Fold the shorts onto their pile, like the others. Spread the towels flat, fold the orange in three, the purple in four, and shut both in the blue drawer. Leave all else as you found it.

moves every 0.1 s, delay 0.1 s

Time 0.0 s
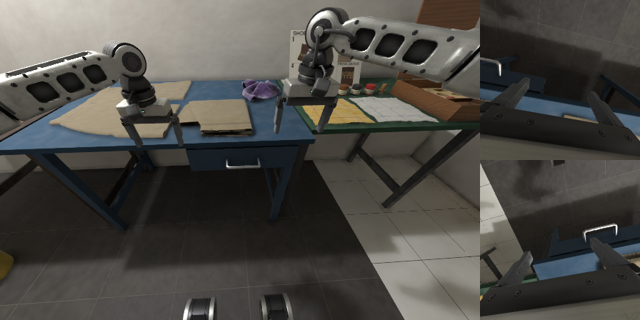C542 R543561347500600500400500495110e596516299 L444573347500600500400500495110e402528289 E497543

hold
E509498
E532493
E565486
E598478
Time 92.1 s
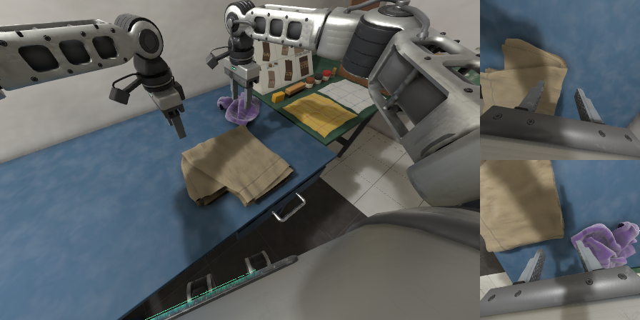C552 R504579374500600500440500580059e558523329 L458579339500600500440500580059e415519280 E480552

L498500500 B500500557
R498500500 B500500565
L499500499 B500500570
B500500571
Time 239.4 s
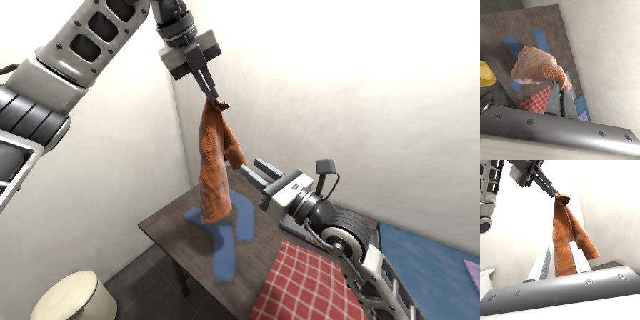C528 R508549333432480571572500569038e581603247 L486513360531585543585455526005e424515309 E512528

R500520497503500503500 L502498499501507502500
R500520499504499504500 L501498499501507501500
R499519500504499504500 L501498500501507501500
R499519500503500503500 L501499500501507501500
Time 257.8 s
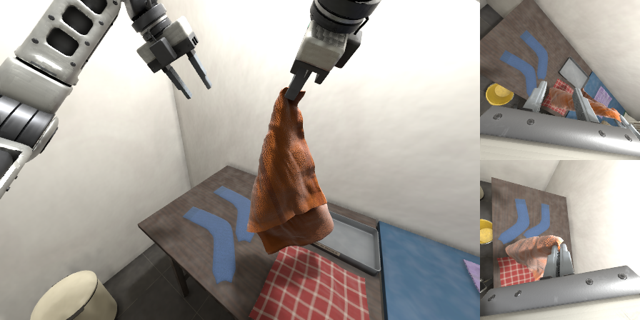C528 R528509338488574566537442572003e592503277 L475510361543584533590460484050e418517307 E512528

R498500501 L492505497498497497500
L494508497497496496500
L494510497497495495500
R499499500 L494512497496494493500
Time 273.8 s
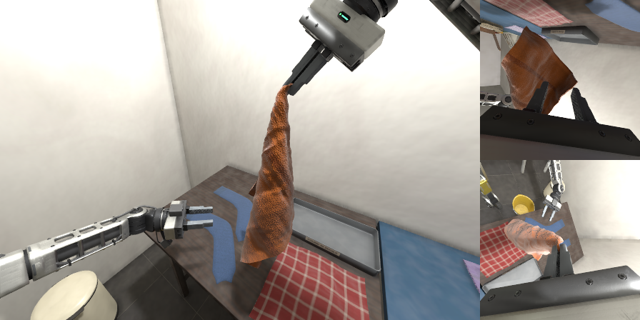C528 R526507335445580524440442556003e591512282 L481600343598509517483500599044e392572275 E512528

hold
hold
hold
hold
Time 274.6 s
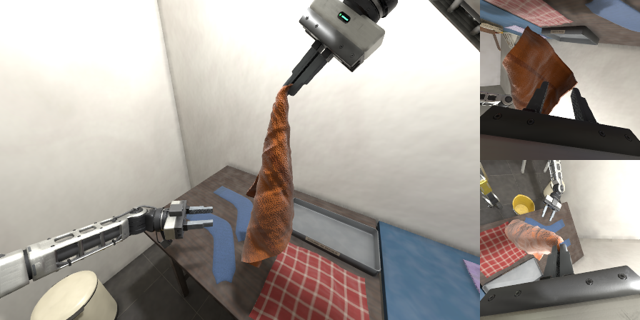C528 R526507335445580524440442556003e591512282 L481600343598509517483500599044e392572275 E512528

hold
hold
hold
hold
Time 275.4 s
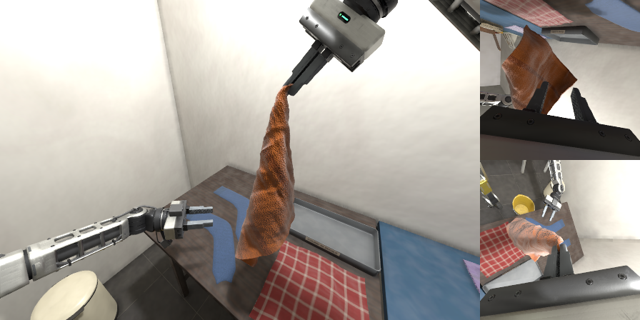C528 R526507335445580524440442556003e591512282 L481600343598509517483500599044e392572275 E512528

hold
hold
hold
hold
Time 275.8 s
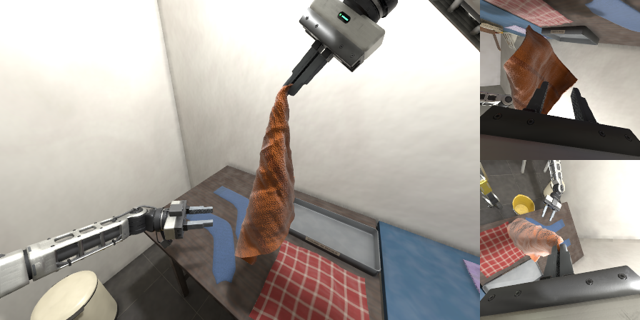C528 R526507335445580524440442556003e591512282 L481600343598509517483500599044e392572275 E512528

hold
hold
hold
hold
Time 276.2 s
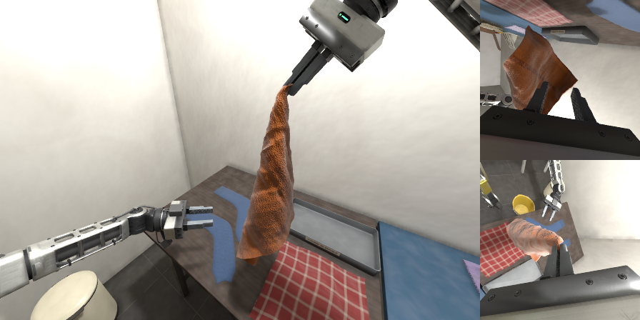C528 R526507335445580524440442556003e591512282 L481600343598509517483500599044e392572275 E512528

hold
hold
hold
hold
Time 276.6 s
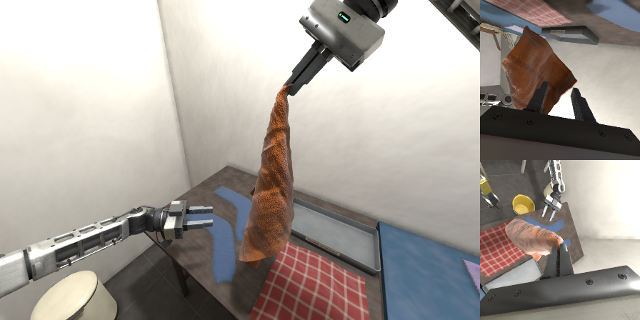C528 R526507335445580524440442556003e591512282 L481600343598509517483500599044e392572275 E512528

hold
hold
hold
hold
L502499503500501501500
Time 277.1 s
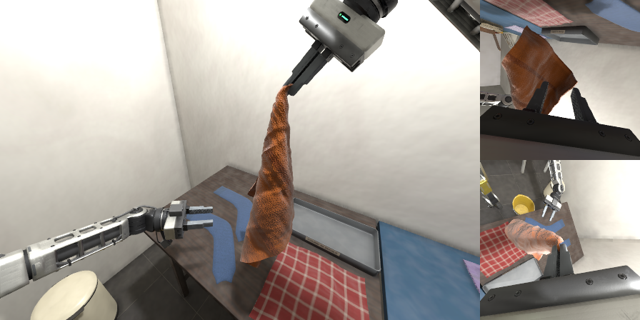C528 R526507335445580524440442556003e591512282 L481600343598509517483500599044e392572275 E512528

L505498507500502503500
L508496511500503505500
L510495514500504506497
L513494517501506507500
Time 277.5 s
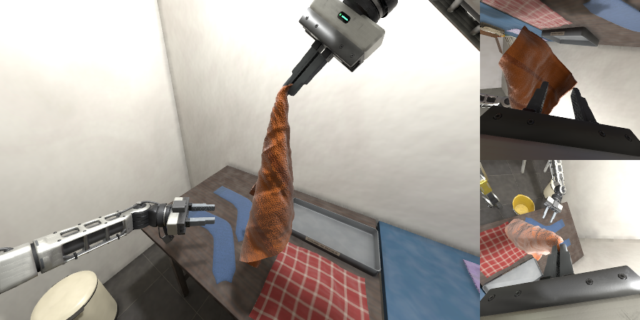C528 R526507335445580524440442556003e591512282 L483599346598513514486499599044e394571279 E512528

L514493519501507508500
L515492520500507508500
L515492520500507508500
L516493518500508507500
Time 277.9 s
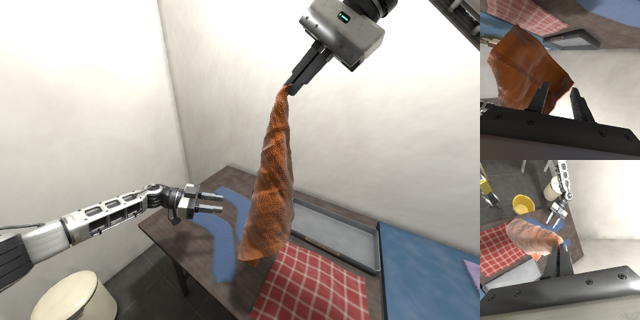C528 R526507335445580524440442556003e591512282 L489596354597523505496498600041e401569289 E512528

L517493517500508507497
L520492516500508507500
L521492515500508507500
L520493512499507506500
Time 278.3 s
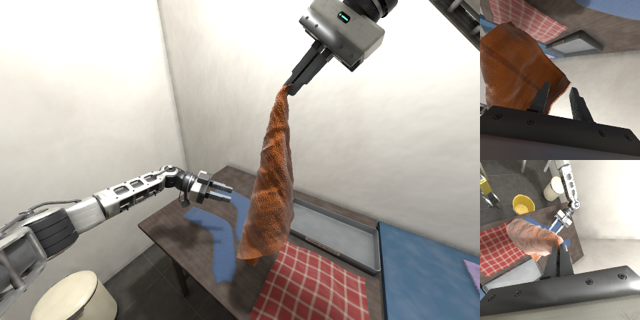C528 R526507335445580524440442556003e591512282 L498592362593535492510498600038e416564304 E512528

L518494510499506504500
L514495507500505503500
L510497505500504502500
L505498502
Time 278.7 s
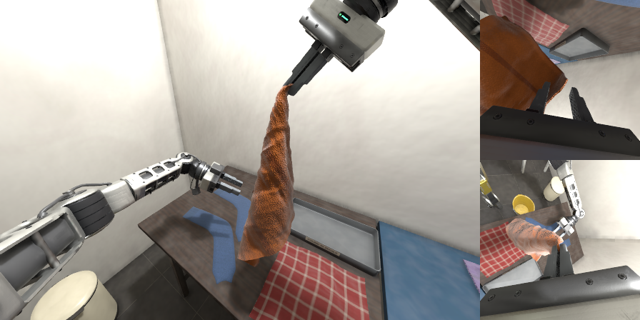C528 R526507335445580524440442556003e591512282 L504590366590540483519500598038e427560310 E512528

hold
hold
hold
hold
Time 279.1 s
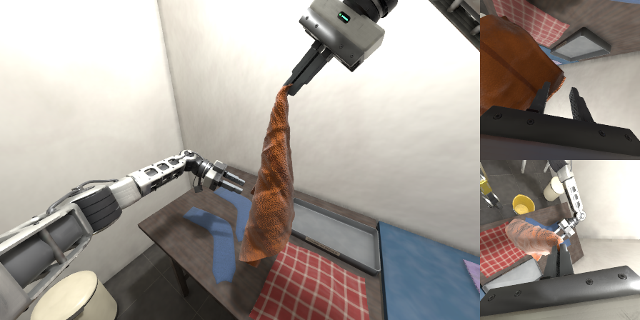C528 R526507335445580524440442556003e591512282 L505589366590540482520500598038e428560310 E512528

hold
hold
hold
L503501500
L506502499
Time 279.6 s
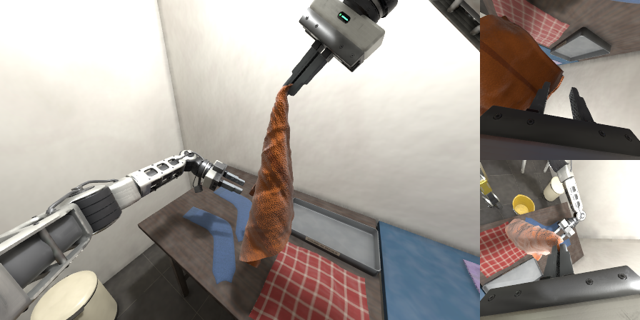C528 R526507335445580524440442556003e591512282 L505589366590540482519500598038e428560310 E512528

L511505498
L514506497500500501497
L516507497
L516506498
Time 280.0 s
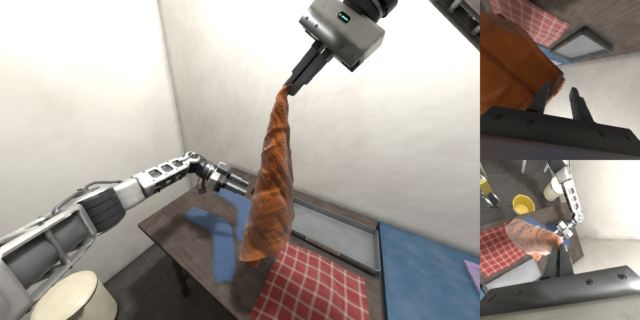C528 R526507335445580524440442556003e591512282 L510591365589541482519500598035e431561310 E512528

L516507498
L516507497
L512506497
L507503499
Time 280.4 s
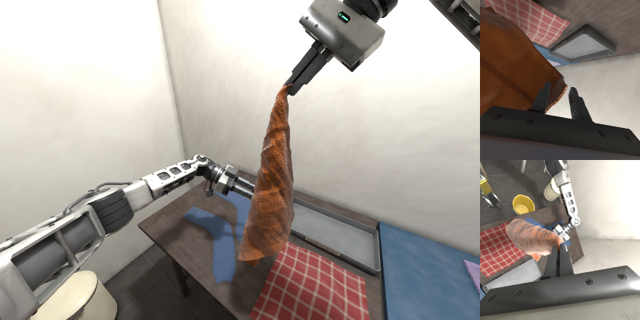C528 R526507335445580524440442556003e591512282 L517594364589541482520500598035e435563311 E512528

L503501500
hold
hold
hold
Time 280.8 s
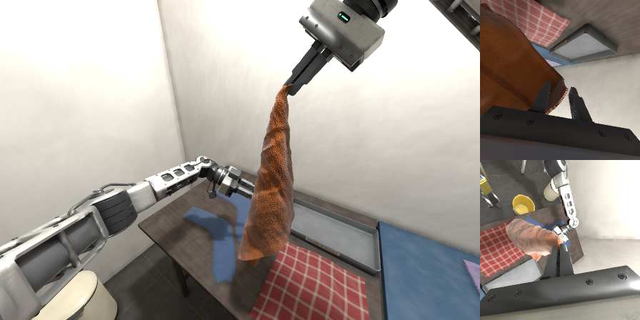C528 R526507335445580524440442556003e591512282 L518595364589541482519500598035e435563311 E512528

L502500501500500500493
L503501501500500500487
L504501501
L504501501
hold
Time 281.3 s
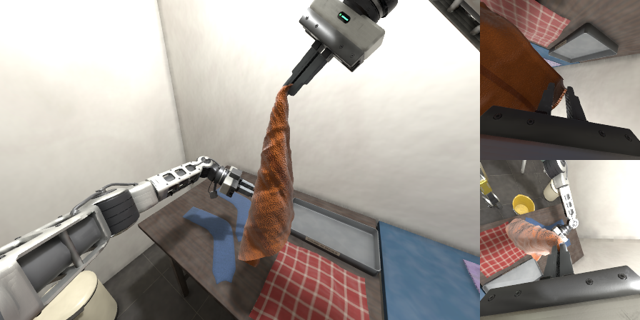C528 R526507335445580524440442556003e591512282 L520595365589541482519500598022e437563311 E512528

hold
L500500501500500500488
hold
L500500500
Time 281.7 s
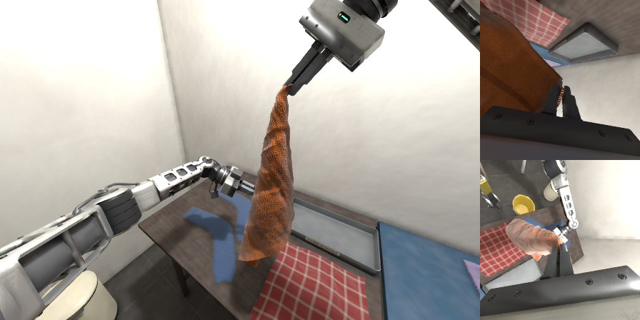C528 R526507335445580524440442556003e591512282 L520595365589541482519500598010e438563311 E512528

hold
L500500500500500500495
L500500500500500500495
hold
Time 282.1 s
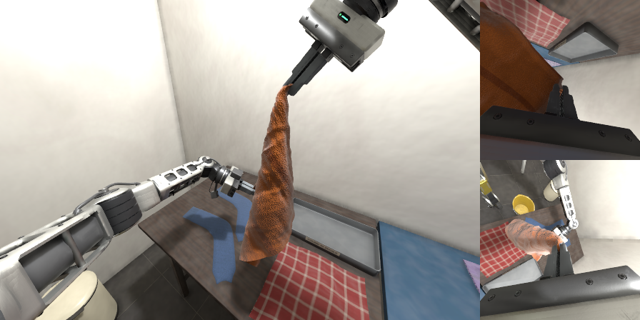C528 R526507335445580524440442556003e591512282 L520595365589541482519500598004e438563311 E512528

hold
hold
hold
hold
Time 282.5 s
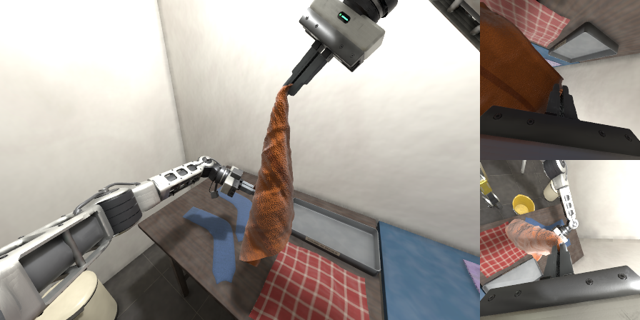C528 R526507335445580524440442556003e591512282 L520595365589541482519500598004e438563311 E512528

hold
hold
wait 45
R502500498500501499500 L497497500501499501500
R505500496499502499500 L493492500503499502500
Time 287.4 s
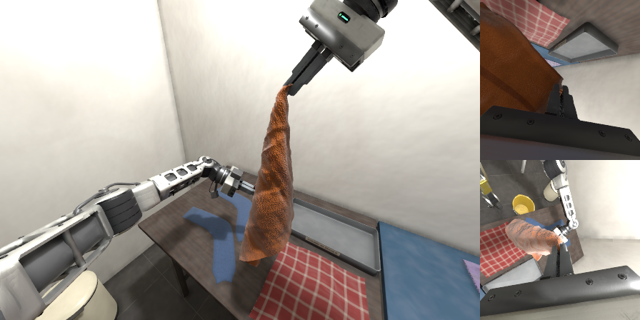C528 R526507335445580524440442556003e591512282 L520595365589541482519500598004e438563311 E512528

R508500495499504498500 L488487500504498504500
R511501493500505498500 L486483499505498506500
R513502492500507497500 L483480499507497508500
R515503491499508497500 L481478499508497509500
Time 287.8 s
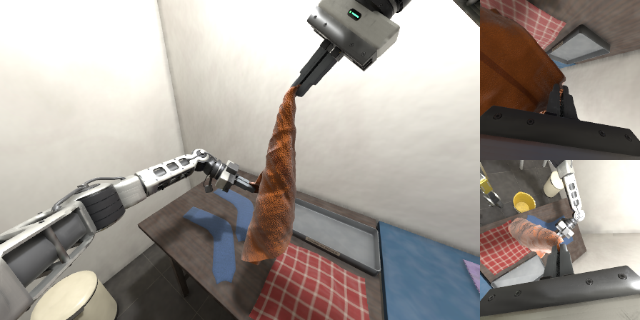C528 R530508332450582528443445561003e595512279 L514588365586550489516494599004e427557310 E512528

R515503491499509497500 L479477499508496509500
R515504491500509497500 L480478498507496508500
R515505492500509497500 L481479497507497508500
R514505492500509497500 L482481497508497508500
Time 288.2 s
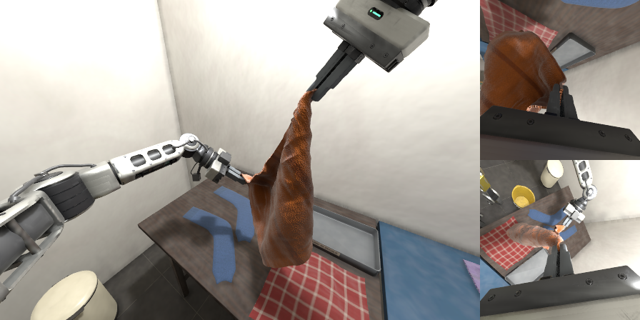C528 R537510328457584534450447568003e601512275 L505579364579561500512484598004e416548308 E512528

R514506492500509497500 L483482497508497508500
R513506492500509497500 L484484496507496509500
R513507493500509497500 L485486495507496509500
R513507494500510498500 L486488494508497508500
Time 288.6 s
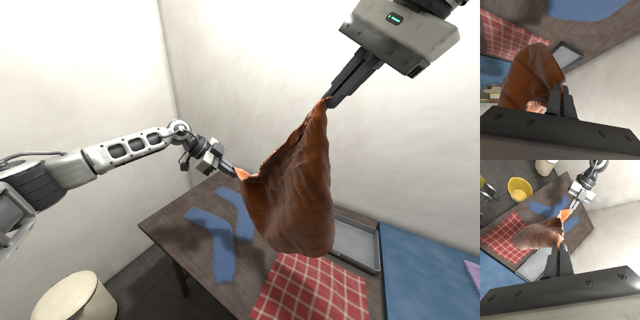C528 R543512325466585539457449574003e606512272 L498572362570570512509475596004e409541305 E512528

R512507494501510498500 L488490493508497507500
R511508494501509498500 L489492492507497508500
R511509494501509498500 L490494492507496508500
R512511495501510498500 L491494492507496508500
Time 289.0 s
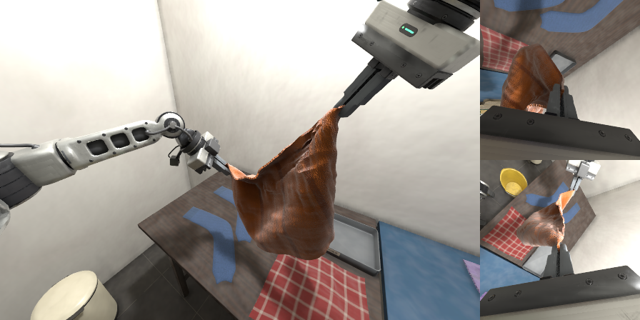C528 R548516322474586545467449579003e610514268 L493568359561576524508465593004e404536301 E512528

R511512496502510498500 L491495491507497508500
R511514496502510499500 L490495490507497507500
R512516496502510499500 L490495490508497507500
R512517496503510499500 L491495491508497508500
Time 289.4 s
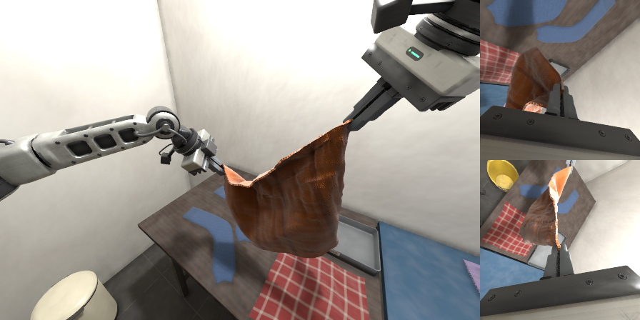C528 R553522321484585551477447581003e614516264 L489566355550579535508455589004e400533298 E512528

R511519497503510499500 L491496491507496508500
R511521498503510499500 L491496490507496507500
R511522498503510499500 L491496490507497507500e494492494
R511524498504510499500e511509488 L492496490507497507500
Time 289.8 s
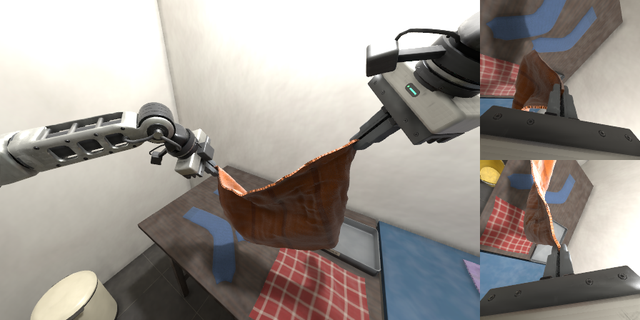C528 R558531319493582557489443581003e618520260 L485564350539579546508447584004e398530296 E512528

R512525499504509500500 L492496490507497507500
R511526499504509500500 L492497489507497507500
R511528499504510500500 L493497489508497507500
R510528500505510500500 L493497489508497507500
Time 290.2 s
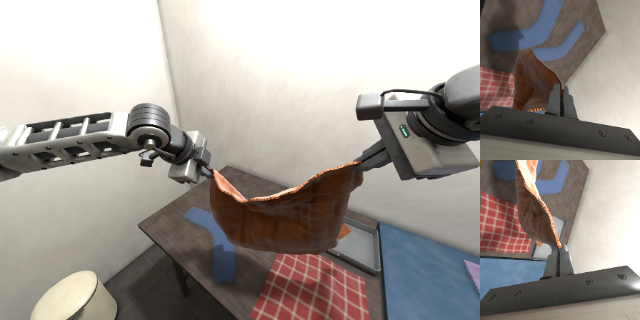C528 R562542319502578562500438578003e622525256 L482562346529577557511439578004e397529295 E512528

R510529500505510500500 L493497488507496507500
R510530500505509500500 L494498488507496506500
R509528501505508500500 L495499489506497506500
R507524501505507500500 L496499490505498505500
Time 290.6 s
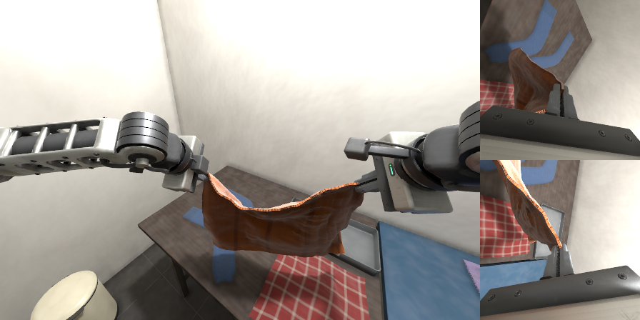C528 R567555319510574567510432573003e625531253 L479561341518573566513432572004e398527295 E512528

R505518500504506500500 L497499492504498504500
R504513500503504501500 L498499495503499503500
R502507500
L500500499
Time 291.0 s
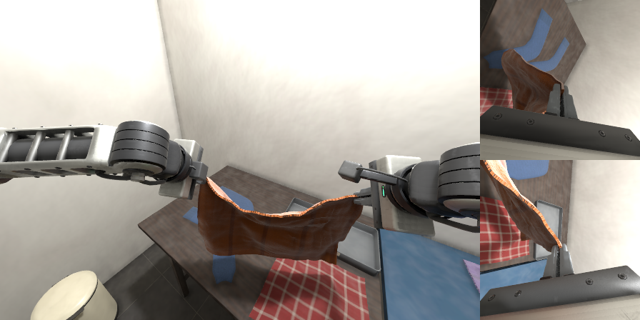C528 R568561319514571569515429569003e625535252 L478561338514571569515429569004e398527296 E512528

hold
hold
hold
hold
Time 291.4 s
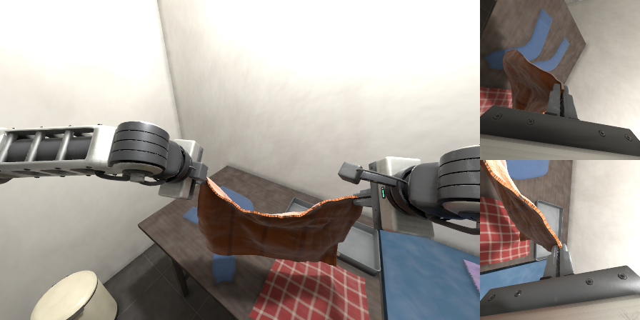C528 R568561319514571569514429569003e625535252 L478561338514571569515429569004e399527296 E512528

hold
hold
hold
hold
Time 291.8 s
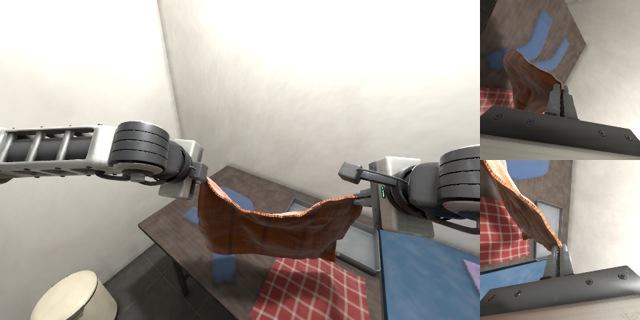C528 R568561319514571569514429569003e625535252 L478561338514571569515429569004e399527296 E512528

hold
hold
hold
hold
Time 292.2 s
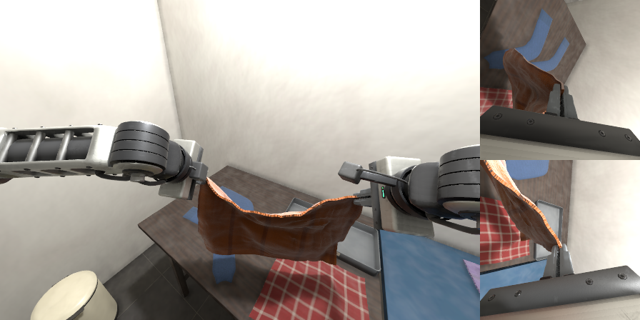C528 R568561319514571569514429569003e625535252 L478561338514571569515429569004e399527296 E512528

hold
hold
hold
hold
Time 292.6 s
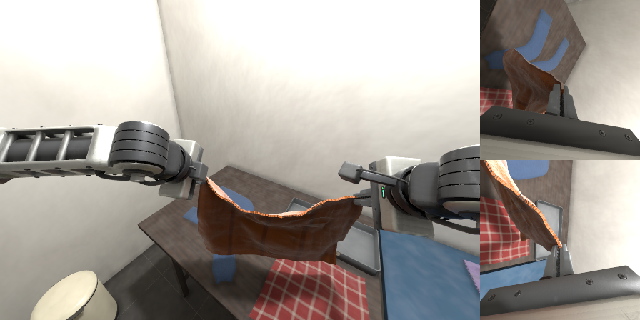C528 R568561319514571569514429569003e625535252 L478561338514571569515429569004e399527296 E512528

hold
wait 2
B499500502
B498500507
B495500517
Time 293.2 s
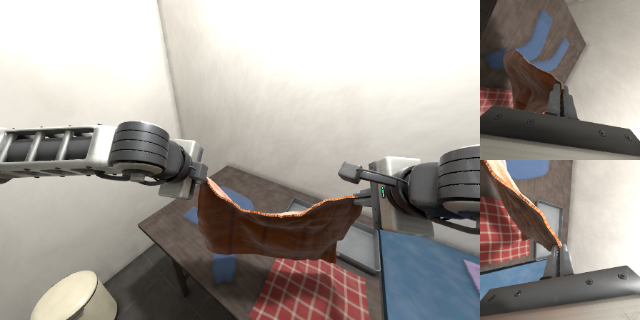C528 R568561319514571569514429569003e625535252 L478561338514571569515429569004e398527295 E512528

B493500527
R499500500 B490500537
L499500500 B488499546
R499500500 L499500500 B485499555
